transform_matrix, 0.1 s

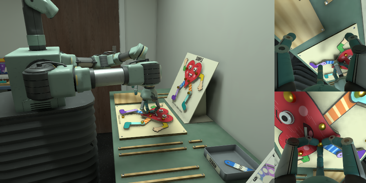R 531 26 13, -1 0 -100, -80 60 1, 10, tips 0 -13 132, 12 6 132, -12 6 132. L 554 211 96, 0 0 -100, 98 -21 0, 142, tips 0 79 146, 68 -39 147, -68 -39 147. Base. Camera 118 -885 477, 33 89 -32, 94 -35 0
right matrix: -0.600 -0.800 -0.005 0.531 -0.800 0.600 0.004 0.026 0.000 0.006 -1.000 0.013; gripper: 0.010; thumb: 0.000 -0.013 0.132; index: 0.012 0.006 0.132; middle: -0.012 0.006 0.132
left matrix: 0.211 0.977 0.002 0.554 0.977 -0.211 0.001 0.211 0.001 0.001 -1.000 0.096; gripper: 0.142; thumb: 0.000 0.079 0.146; index: 0.068 -0.039 0.147; middle: -0.068 -0.039 0.147
base: 0.000 0.000 0.000

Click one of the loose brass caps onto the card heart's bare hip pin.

right matrix: -0.600 -0.800 -0.005 0.531 -0.800 0.600 0.005 0.026 -0.001 0.007 -1.000 0.008; gripper: 0.000; thumb: 0.000 -0.009 0.130; index: 0.006 0.004 0.129; middle: -0.006 0.003 0.129
left matrix: 0.212 0.977 0.002 0.554 0.977 -0.212 0.002 0.211 0.003 0.001 -1.000 0.096
